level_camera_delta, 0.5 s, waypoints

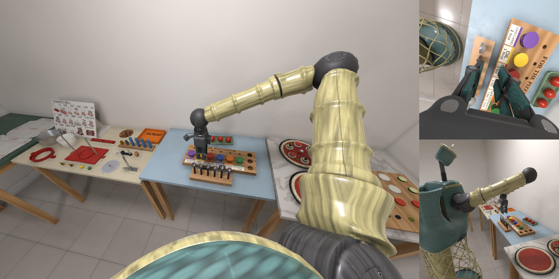R -42 569 528, 1 100 0, 18 0 98, 32. Base. Head -24 41. Camera 741, 0 66 75, 100 0 0

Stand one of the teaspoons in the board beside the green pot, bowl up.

R440514485500500501500 B500500500
